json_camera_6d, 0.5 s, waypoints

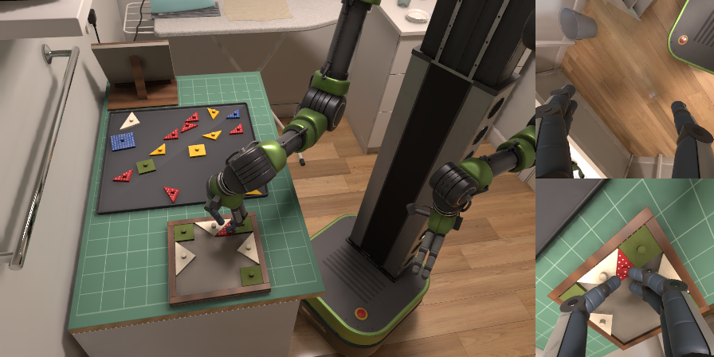R -105 110 1005, -5 68 73, 92 32 -24, 10, tips 0 -14 146, 12 13 146, -12 12 147. L 400 201 1002, -16 92 37, 53 -23 82, 126, tips 0 75 145, 12 -74 147, -12 -74 147. Base. Camera 870, 5 -68 -73
{"right": {"position": [-0.105, 0.110, 1.005], "rotation": [0.392, -0.660, 0.642, 0.919, 0.316, -0.236], "gripper": 0.010, "thumb": [0.000, -0.014, 0.146], "index": [0.012, 0.013, 0.146], "middle": [-0.012, 0.012, 0.147]}, "left": {"position": [0.400, 0.201, 1.002], "rotation": [-0.832, -0.328, 0.446, 0.529, -0.231, 0.817], "gripper": 0.126, "thumb": [0.000, 0.075, 0.145], "index": [0.012, -0.074, 0.147], "middle": [-0.012, -0.074, 0.147]}, "base": [0.000, 0.000, 0.000]}

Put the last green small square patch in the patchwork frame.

{"right": {"position": [-0.238, 0.002, 1.063], "rotation": [0.679, -0.517, 0.522, 0.733, 0.517, -0.441], "gripper": 0.010, "thumb": [0.000, -0.014, 0.146], "index": [0.012, 0.013, 0.147], "middle": [-0.012, 0.013, 0.147]}, "left": {"position": [0.399, 0.201, 1.002], "rotation": [-0.832, -0.327, 0.447, 0.530, -0.231, 0.816], "gripper": 0.126, "thumb": [0.000, 0.075, 0.145], "index": [0.012, -0.074, 0.147], "middle": [-0.012, -0.074, 0.147]}, "base": [0.000, 0.000, 0.000]}
